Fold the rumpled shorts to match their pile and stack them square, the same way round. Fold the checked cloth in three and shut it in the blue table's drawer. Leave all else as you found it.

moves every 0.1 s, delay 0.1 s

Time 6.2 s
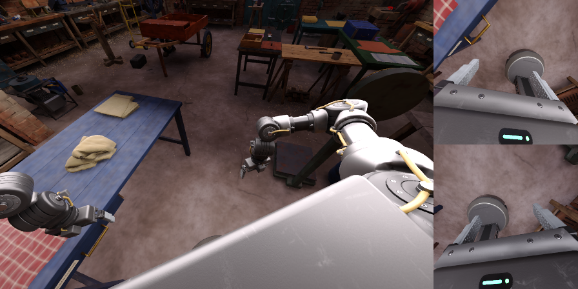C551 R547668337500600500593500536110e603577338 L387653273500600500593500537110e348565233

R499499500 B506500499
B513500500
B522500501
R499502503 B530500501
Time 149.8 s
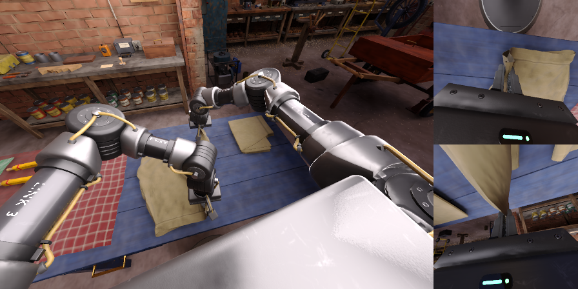C552 R478648399491585552401500483004e533560351 L491653292501600495401500485009e433559303

B518501573
R499499499 B518501571
L499500499 B517501567
B515501562
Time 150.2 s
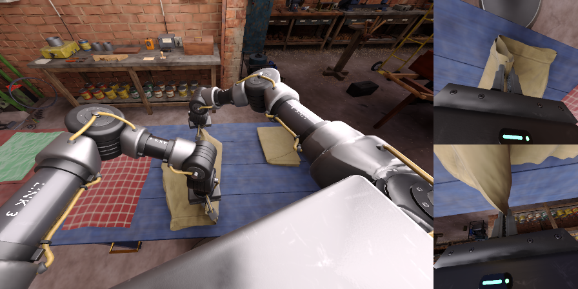C551 R478648399491585552401500484004e533560351 L491653292501600495401500485009e433559303

R501499500 B512501550
L501499499 B509501537
R503498499 B505500522
R504499499 L503499499
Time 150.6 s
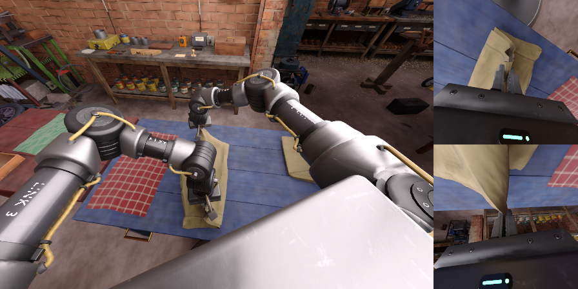C552 R478648399492585552401500484004e538560349 L491653292501600495401500485008e436559304

hold
R502500500
L500500500
hold
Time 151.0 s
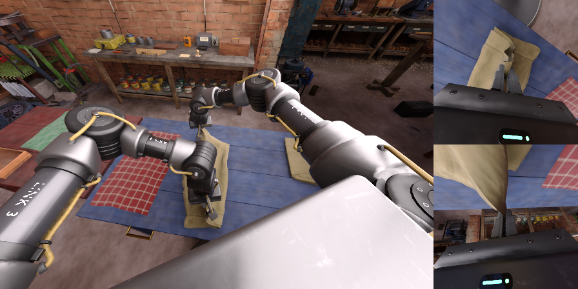C551 R478648399492585552401500484004e537560349 L491653292501600495401500485008e436559304

hold
hold
hold
hold
